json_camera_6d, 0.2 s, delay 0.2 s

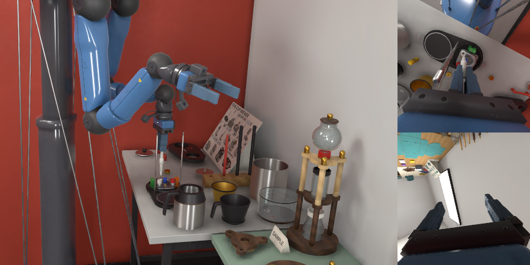R 67 -98 1208, 79 40 -46, 57 -19 80, 94. L -149 61 1881, -7 96 28, -48 -28 83, 10. Base. Camera 781, 7 -96 -28
{"right": {"position": [0.067, -0.098, 1.208], "rotation": [-0.233, 0.895, 0.380, 0.566, -0.193, 0.801], "gripper": 0.094}, "left": {"position": [-0.149, 0.061, 1.881], "rotation": [-0.877, 0.073, -0.475, -0.475, -0.279, 0.835], "gripper": 0.010}, "base": [0.000, 0.000, 0.000]}

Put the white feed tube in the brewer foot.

{"right": {"position": [0.068, -0.097, 1.208], "rotation": [-0.234, 0.895, 0.381, 0.566, -0.193, 0.802], "gripper": 0.094}, "left": {"position": [-0.153, 0.067, 1.880], "rotation": [-0.866, 0.079, -0.493, -0.494, -0.280, 0.823], "gripper": 0.000}, "base": [0.000, 0.000, 0.000]}
